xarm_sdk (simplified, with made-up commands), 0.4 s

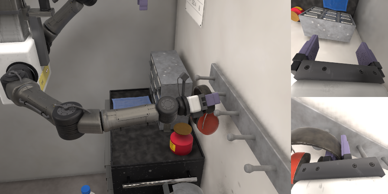R 786 -504 462, 99 13 10, 4 -80 60, 11. L 605 142 619, 0 0 -100, 0 100 0, 94. Base. Camera 456 -1242 983, 10 83 -55, 99 -12 0
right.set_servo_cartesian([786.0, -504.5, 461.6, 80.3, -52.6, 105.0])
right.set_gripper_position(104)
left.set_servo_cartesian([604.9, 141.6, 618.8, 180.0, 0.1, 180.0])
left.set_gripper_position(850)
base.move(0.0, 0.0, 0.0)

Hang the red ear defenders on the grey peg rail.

right.set_servo_cartesian([809.2, -504.2, 447.6, 79.5, -52.4, 106.1])
right.set_gripper_position(1)
base.move(-0.1, 0.0, 0.0)
